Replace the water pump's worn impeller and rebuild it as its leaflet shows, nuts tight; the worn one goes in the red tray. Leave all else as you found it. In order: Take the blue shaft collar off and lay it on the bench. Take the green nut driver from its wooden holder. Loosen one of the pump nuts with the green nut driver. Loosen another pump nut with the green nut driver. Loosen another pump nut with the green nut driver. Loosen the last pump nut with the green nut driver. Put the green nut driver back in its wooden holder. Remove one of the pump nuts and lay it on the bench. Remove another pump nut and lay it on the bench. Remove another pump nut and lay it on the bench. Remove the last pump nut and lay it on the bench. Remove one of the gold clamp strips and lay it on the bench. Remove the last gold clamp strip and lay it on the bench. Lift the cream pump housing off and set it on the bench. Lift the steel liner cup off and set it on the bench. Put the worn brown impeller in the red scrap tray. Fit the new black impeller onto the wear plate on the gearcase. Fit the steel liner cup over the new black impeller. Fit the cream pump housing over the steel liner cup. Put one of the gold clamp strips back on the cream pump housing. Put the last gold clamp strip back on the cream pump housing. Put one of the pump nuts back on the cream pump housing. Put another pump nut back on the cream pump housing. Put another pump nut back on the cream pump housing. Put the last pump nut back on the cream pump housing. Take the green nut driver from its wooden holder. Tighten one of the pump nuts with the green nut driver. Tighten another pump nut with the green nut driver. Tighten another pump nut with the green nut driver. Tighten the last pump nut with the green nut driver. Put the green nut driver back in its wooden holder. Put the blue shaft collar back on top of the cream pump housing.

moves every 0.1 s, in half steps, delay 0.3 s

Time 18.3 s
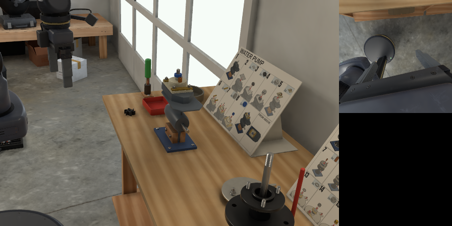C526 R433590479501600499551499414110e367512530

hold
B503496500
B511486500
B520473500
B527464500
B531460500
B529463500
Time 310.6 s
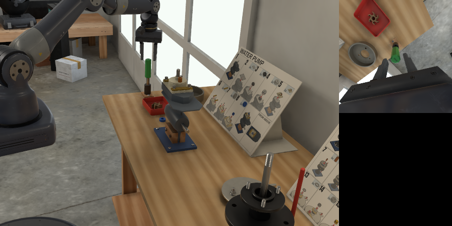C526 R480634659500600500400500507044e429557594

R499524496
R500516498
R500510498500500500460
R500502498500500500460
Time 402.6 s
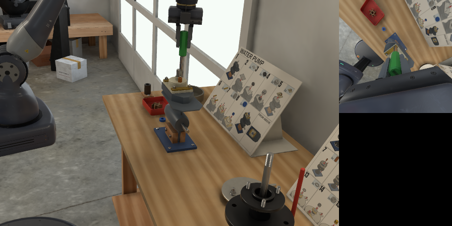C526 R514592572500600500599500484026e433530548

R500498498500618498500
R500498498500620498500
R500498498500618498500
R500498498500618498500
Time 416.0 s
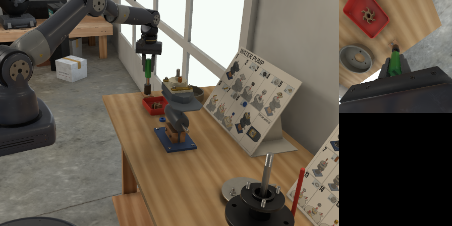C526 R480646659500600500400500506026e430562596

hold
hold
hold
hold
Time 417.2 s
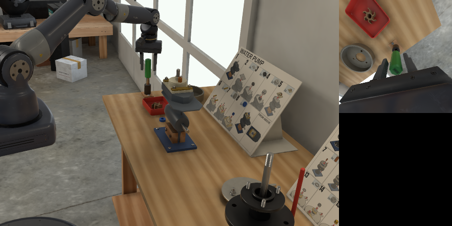C526 R480644659500600500400500506045e430561595

R500460498
R499460494
R498474476500496502500
R499492454500492502500
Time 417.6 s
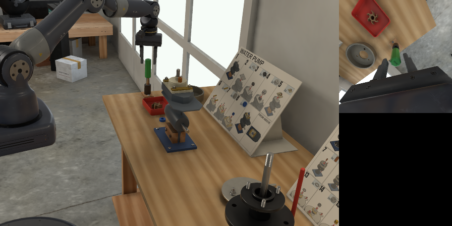C526 R480636659500600500400500506045e429558594

R503514425500488500500
R505534400500486500493
R509548389500484500500
R517554384500484500500
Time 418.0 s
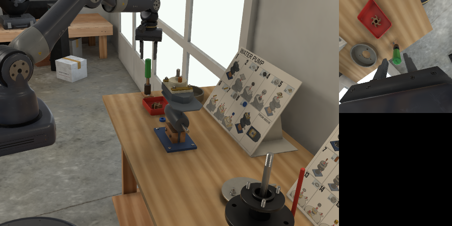C526 R480631655500600500400500503045e428553591

R521556389500484500500
R528560391500484500500
R533562396500484500500
R537566399500484500500
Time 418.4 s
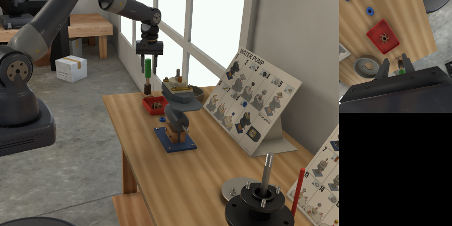C526 R483641632500600500400500492038e429543580

R544570404500484500500
R546570416500484500500
R537564440500486500500
R525550464500490500500
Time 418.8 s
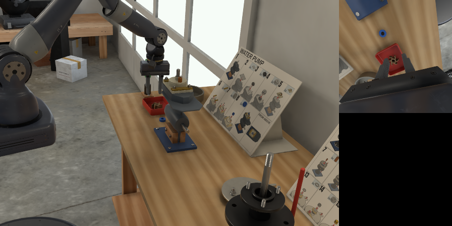C526 R490655610500600500402500480038e436543572

R512528484
R503506495500498498500
hold
hold
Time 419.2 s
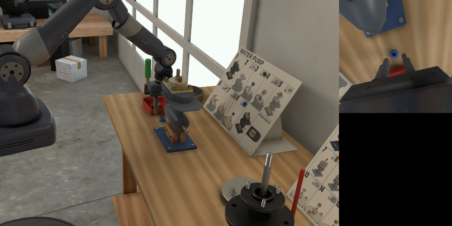C526 R498669596499600500405499470038e445550567

hold
hold
hold
R498498500
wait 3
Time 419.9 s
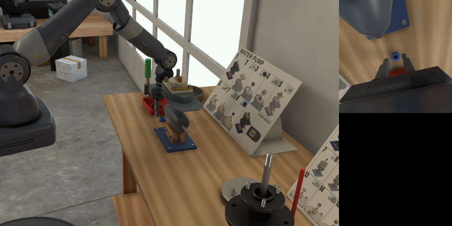C526 R499670596500600500405500469038e446551567

R498510498
R498520500
R498522500
R500514500
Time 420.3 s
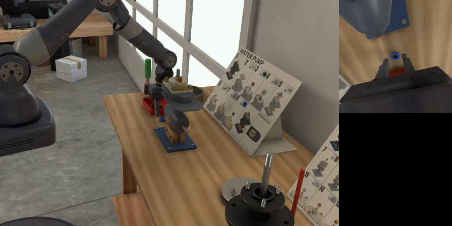C526 R499670596500600500405500469038e446551568

R500508498
R500504498500500500463
hold
hold
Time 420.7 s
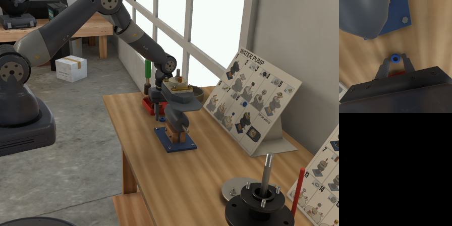C526 R499674596500600500405500469038e447554568

hold
hold
hold
R498490498
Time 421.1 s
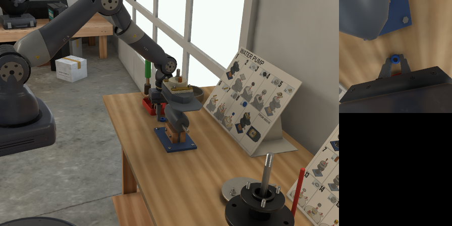C526 R499675596500600500405500469025e448554569

R498476498
R500456498
R500438498
R499414494
R502394490
R505380483
